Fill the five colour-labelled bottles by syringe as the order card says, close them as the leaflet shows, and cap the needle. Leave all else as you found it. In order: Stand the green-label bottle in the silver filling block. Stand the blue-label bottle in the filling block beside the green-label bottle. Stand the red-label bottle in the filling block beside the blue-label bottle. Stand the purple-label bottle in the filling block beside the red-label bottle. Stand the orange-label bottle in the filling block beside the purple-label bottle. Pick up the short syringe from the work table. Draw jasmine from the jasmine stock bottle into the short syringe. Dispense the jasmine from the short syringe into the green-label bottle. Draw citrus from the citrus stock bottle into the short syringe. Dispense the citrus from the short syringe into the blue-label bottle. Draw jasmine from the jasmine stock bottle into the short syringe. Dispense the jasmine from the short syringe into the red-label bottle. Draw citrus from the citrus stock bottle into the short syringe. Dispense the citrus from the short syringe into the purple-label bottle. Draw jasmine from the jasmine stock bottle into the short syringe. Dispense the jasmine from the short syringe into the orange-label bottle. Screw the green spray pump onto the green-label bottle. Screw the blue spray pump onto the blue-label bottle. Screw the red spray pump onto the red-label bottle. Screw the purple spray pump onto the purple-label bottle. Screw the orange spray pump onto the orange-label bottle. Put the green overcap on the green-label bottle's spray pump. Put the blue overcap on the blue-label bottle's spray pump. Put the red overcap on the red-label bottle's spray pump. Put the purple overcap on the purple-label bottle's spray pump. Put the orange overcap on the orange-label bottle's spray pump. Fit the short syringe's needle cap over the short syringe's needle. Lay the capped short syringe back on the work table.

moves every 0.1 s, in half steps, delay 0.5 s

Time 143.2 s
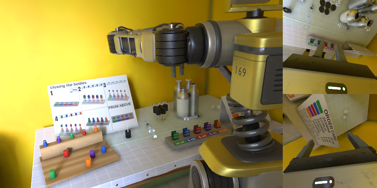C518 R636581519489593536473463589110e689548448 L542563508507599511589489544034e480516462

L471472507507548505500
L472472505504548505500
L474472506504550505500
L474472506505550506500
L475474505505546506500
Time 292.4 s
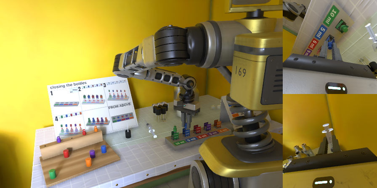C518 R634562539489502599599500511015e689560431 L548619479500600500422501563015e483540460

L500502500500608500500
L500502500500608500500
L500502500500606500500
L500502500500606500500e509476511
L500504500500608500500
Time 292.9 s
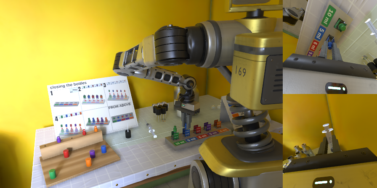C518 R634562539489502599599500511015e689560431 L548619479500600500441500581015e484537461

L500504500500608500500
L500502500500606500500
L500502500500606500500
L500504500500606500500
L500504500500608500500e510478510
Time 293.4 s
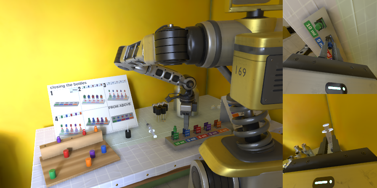C518 R634562539489502599599500511015e689560431 L548619479500600500537500593015e486532463

L500504500500608500500
L500502500500608500500
L498502499500608500500
L498502499500610500500
L498502499502608501500e516478509
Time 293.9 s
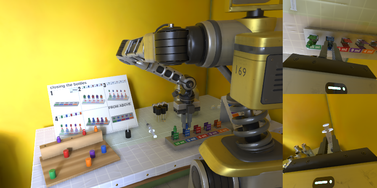C518 R634562539489502599599500511015e689560431 L548619479500600500598500519015e488527466

L499502502502576501500
L500502500500534500500
hold
hold
hold
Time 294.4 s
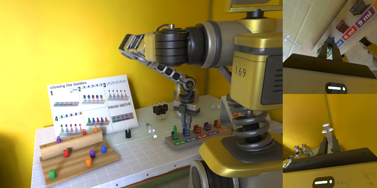C518 R634562539489502599599500511015e689560431 L548619479500600500561500421015e492520468

L499502502500500500510
L499502502500500500509
hold
hold
L500492500
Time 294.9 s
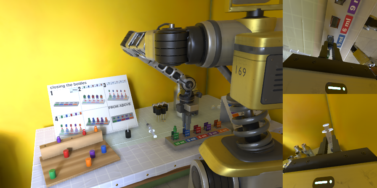C518 R634562539489502599599500511015e689560431 L548619479500600500540500408015e492519469

L500470500500498500500
L498444499500490500500
L494430498500470500500
L484430499500450500500
L471446500500440500500
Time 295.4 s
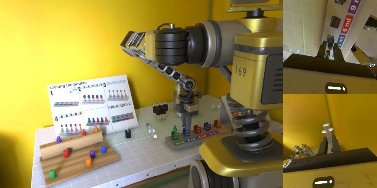C518 R634562539489502599599500511015e689560431 L548620479500600500540500408024e492520469

L458466498497434501500
L445484496498432499500
L436496495500432500500
L431502494499432502500
L430500496499432502503e440512449
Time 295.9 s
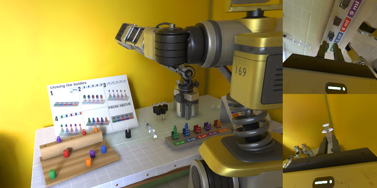C518 R634562539489502599599500511015e689560431 L546605479500600501558500419024e487511466

L430500496500432500500e444518444
L430500496500434500500e451508447
L432500497500434500500e455506445
L432500497500432500500e457514442
L431502494500432500500e464514444
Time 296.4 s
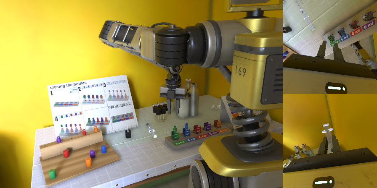C518 R634562539489502599599500511015e689560431 L529601478500600500597500476024e469510453

L431498494500432500500
L431500494499434502500
L432500497499434502503
L431500499500432500500
L430500496500432500500
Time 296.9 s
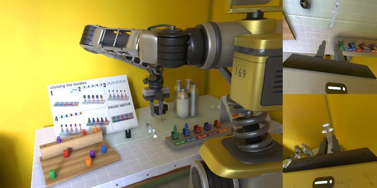C518 R634562539489502599599500511015e690560431 L512601477501600500594500533027e459513440

L431500494500432500500
L433500495500432500500
L432500497499434502500
L430500496499434502500
L430500496500432500500
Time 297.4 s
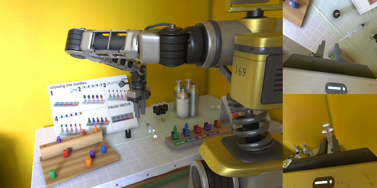C518 R634562539489502599599500511015e689560431 L493600476500600500555500583030e451514426

L430500496500432500500
L432500497500434500500
L432500497500434500500
L430500496501432503500
L431500494499432502500
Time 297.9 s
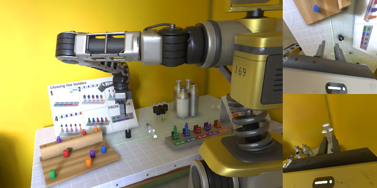C518 R634562539489502599599500511015e689560431 L472600474500600500487500599030e448516412

L433500495500434500500
L432500497500434500500e499496497
L435504496500432500500e498494503
L439510497502432501500
L448520498501434503500
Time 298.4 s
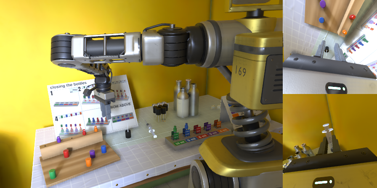C518 R634562539489502599599500511015e689560431 L455600473500600500435500576030e447517407

L460532499499436502500
L471540500500440500500
L481540499500450500500
L491524499500472500500
hold
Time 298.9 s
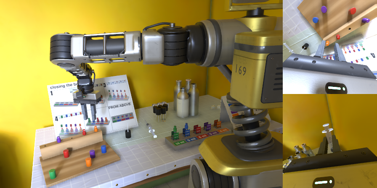C518 R634562539489502599599500511015e689559431 L437601472501600500402501521030e447517407

hold
hold
L500500500
hold
hold
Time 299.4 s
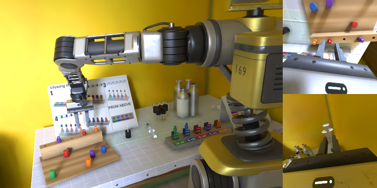C518 R634562539489502599599500511015e689559431 L430610472501600500404500473030e448519412

L500522500
L499540502500500500494
L499542502
L502534501
L500518500
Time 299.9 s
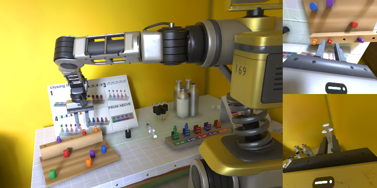C518 R634562539489502599599500511015e689559431 L430610472500600500404500473030e448519412

L500506500
hold
L500500500500500500484
hold
hold
